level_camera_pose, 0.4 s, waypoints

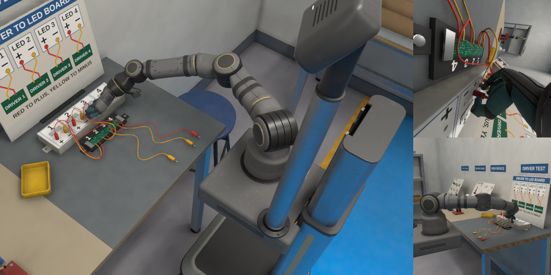R -326 1069 950, -76 62 20, -26 -1 -97, 11, tips 15 23 90, 14 56 92, 6 37 62. Base. Camera 1117, 6 78 62, 100 -7 0
R418767488424562520474499403011t500500500i500500500m500500500 B500500500

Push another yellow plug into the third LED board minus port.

R433756481455588516465499406011
